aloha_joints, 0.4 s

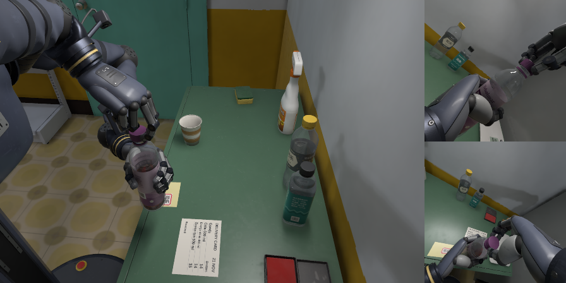R joints 122 5 -96 115 -93 93 -60, 399 55 1176, 0 1 -100, 97 -22 0, 23, tips 14 28 124, 24 66 125, 5 66 125, -11 43 56, -22 42 51. L joints 41 56 -90 132 116 42 15, 404 25 1061, 21 -98 0, -98 -21 -6, 30, tips 16 -24 123, 21 -70 124, 4 -68 123, -12 -71 122, -27 -75 109. Torso joints 764. Camera 594 -354 1506, -10 76 -65, 99 11 -2
[0.709, 0.985, -1.571, 2.309, 2.033, 0.727, 0.270, 0.31, 0.016, -0.024, 0.123, 0.021, -0.070, 0.124, 0.004, -0.068, 0.123, -0.012, -0.071, 0.122, -0.027, -0.075, 0.109, 2.135, 0.094, -1.668, 2.004, -1.631, 1.626, -1.041, 0.24, 0.014, 0.028, 0.124, 0.024, 0.066, 0.125, 0.005, 0.066, 0.125, -0.011, 0.043, 0.056, -0.022, 0.042, 0.051, 0.764]

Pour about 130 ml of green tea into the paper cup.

[0.713, 0.988, -1.572, 2.313, 2.042, 0.724, 0.265, 0.16, 0.016, -0.042, 0.119, 0.021, -0.063, 0.123, 0.004, -0.068, 0.123, -0.012, -0.071, 0.122, -0.026, -0.070, 0.109, 2.113, 0.181, -1.641, 2.072, -1.706, 1.523, -1.263, 0.08, 0.018, 0.062, 0.110, 0.021, 0.046, 0.118, 0.005, 0.049, 0.118, -0.011, 0.043, 0.056, -0.022, 0.042, 0.051, 0.764]
